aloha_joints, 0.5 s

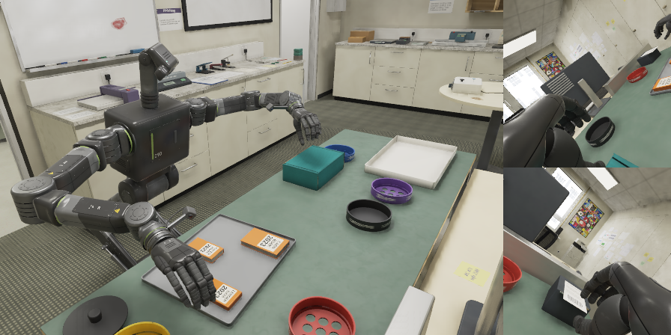R joints 98 67 -90 86 18 -36 76, 706 -474 136, 62 -16 -77, 74 -20 64, 26, tips 15 27 124, 21 67 125, 4 67 125, -13 68 122, -28 70 109. L joints 84 78 -63 105 115 -33 -26, 564 283 184, 43 -37 -82, -63 53 -57, 60, tips 15 -10 124, 21 -84 125, 4 -84 125, -13 -85 121, -28 -86 109. Torso joints 171. Base. Camera 1071 -826 654, -51 74 -43, 83 55 -3
[1.460, 1.357, -1.091, 1.833, 2.009, -0.576, -0.458, 0.62, 0.015, -0.010, 0.124, 0.021, -0.084, 0.125, 0.004, -0.084, 0.125, -0.013, -0.085, 0.121, -0.028, -0.086, 0.109, 1.712, 1.163, -1.574, 1.506, 0.319, -0.625, 1.328, 0.27, 0.015, 0.027, 0.124, 0.021, 0.067, 0.125, 0.004, 0.067, 0.125, -0.013, 0.068, 0.122, -0.028, 0.070, 0.109, 0.171, 0.000, 0.000, 0.000]

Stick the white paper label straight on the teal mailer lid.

[1.453, 1.363, -1.087, 1.832, 2.023, -0.570, -0.478, 0.62, 0.015, -0.010, 0.124, 0.021, -0.085, 0.125, 0.004, -0.085, 0.125, -0.013, -0.085, 0.121, -0.028, -0.086, 0.109, 1.714, 1.163, -1.573, 1.515, 0.318, -0.634, 1.328, 0.27, 0.015, 0.026, 0.124, 0.021, 0.068, 0.125, 0.004, 0.068, 0.125, -0.013, 0.069, 0.122, -0.027, 0.070, 0.109, 0.171, 0.012, -0.058, 0.017]
